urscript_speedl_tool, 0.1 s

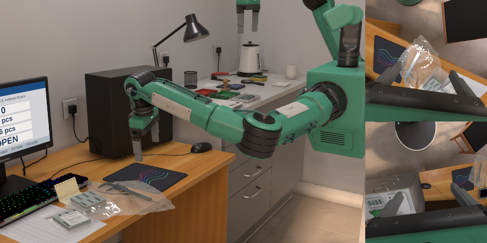R 250 101 1722, 0 100 0, -56 0 -83, 110. L -110 429 1279, 5 98 21, -36 21 -91, 110. Camera 652, 0 26 97, 100 0 0

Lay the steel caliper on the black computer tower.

speedl(in_tool([0.000, 0.001, 0.000, 0.00, 0.00, 0.00]), a=5) # right
rq_move(0) # right
speedl(in_tool([-0.156, -0.103, 0.213, -0.24, 0.11, 0.37]), a=5) # left
rq_move(0) # left
